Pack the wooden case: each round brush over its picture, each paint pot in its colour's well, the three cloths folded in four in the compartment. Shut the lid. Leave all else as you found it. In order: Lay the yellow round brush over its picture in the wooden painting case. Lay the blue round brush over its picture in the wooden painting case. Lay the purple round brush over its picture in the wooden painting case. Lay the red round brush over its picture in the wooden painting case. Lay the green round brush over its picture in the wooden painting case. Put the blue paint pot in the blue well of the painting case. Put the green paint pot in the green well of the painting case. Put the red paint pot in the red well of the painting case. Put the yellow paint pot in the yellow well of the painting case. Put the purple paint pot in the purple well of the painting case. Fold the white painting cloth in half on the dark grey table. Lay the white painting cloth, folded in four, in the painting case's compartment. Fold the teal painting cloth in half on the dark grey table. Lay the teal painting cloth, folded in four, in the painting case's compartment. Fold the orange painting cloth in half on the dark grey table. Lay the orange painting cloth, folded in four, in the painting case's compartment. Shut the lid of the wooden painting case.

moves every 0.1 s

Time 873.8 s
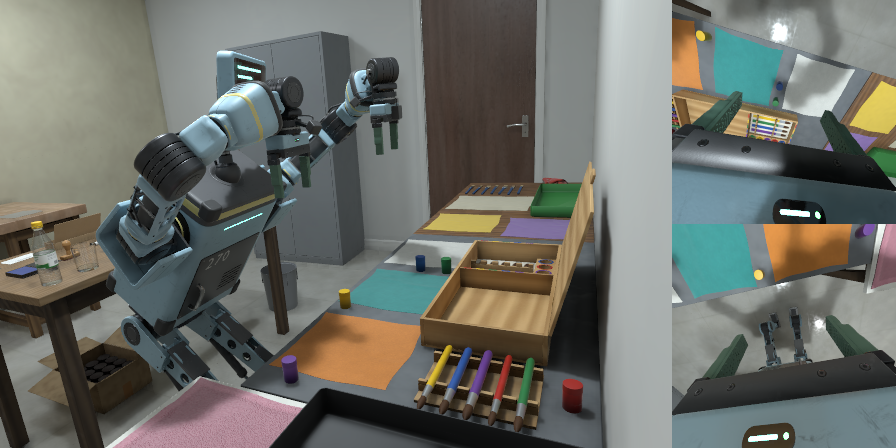C515 R471549514501600501456501410110e422524462 L532539582499600500544501590110e499520642

hold
B503498500
B511492500
B522484500
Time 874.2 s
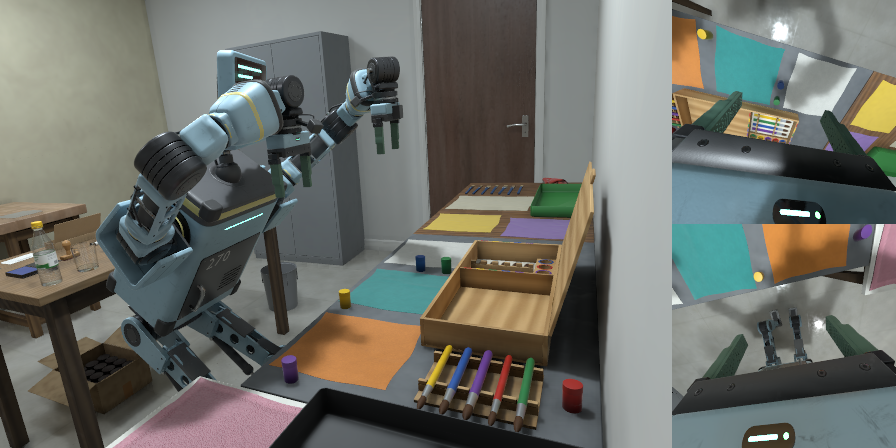C515 R472549512501600500456501410110e423524460 L533538580500600499544501590110e500520640

B532477500
B538472499
B542469499
B544468500
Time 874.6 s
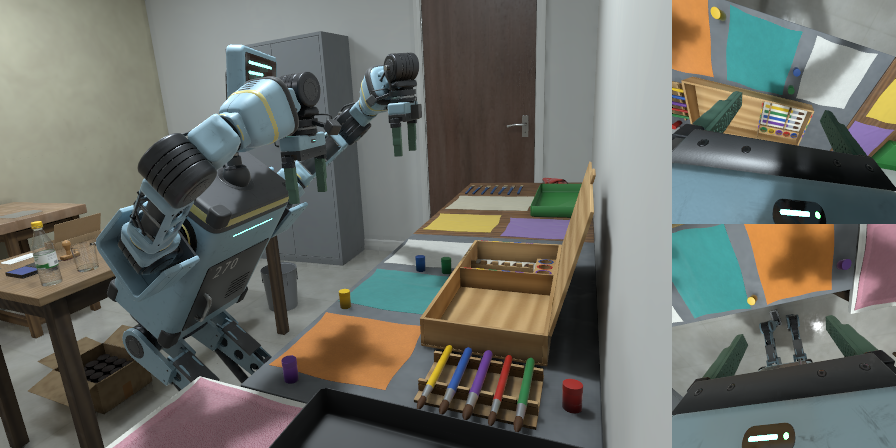C515 R481549495501600501456501410110e432524443 L542539562499600499544501590110e510520622

B542470500
B536474500
B529479500
B519486500
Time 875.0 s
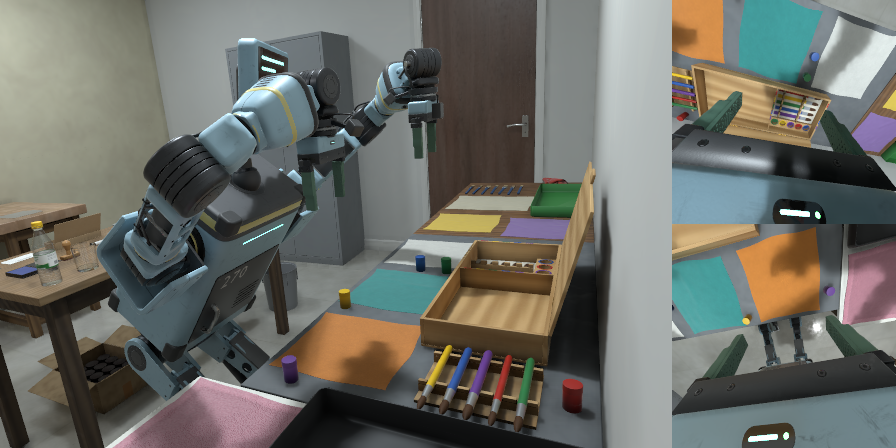C515 R491549477500600501456501410110e441524425 L552539544499600500544501590110e519520604

B508494499
hold
B500500500
hold
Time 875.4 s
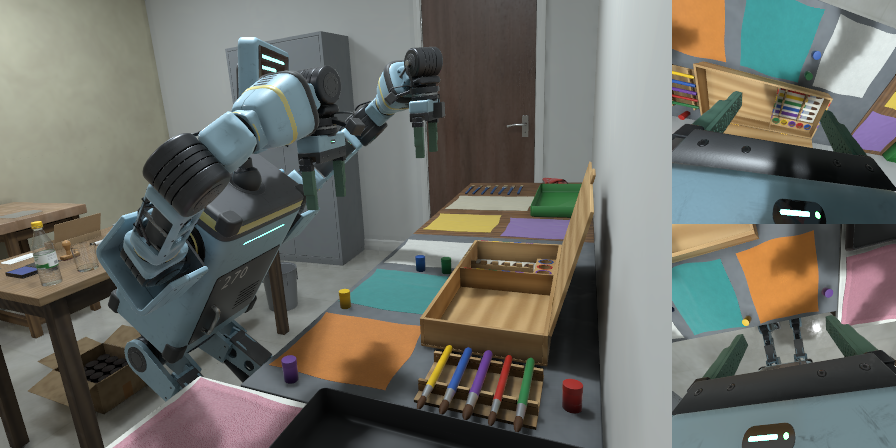C515 R491549475501600500456501410110e442524422 L553539542499600499544501590110e520520602

B503498500
B504497500
B504497500
B505496500
